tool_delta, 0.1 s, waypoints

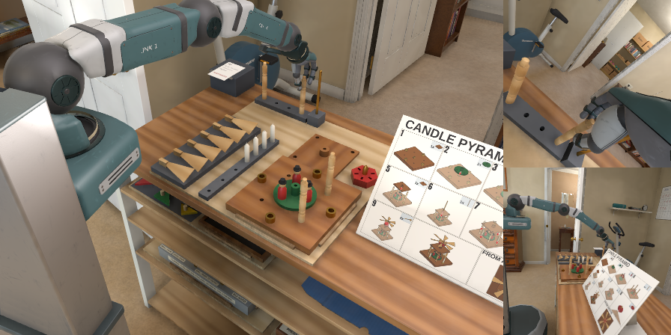R 155 709 1286, 4 100 5, 61 -7 79, 29, tips 15 25 124, 24 68 125, 7 69 125. Base. Camera 843, 0 63 78, 100 1 0

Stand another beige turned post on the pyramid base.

R500500500501500501491t500505500i499495500m500495500 B500500500
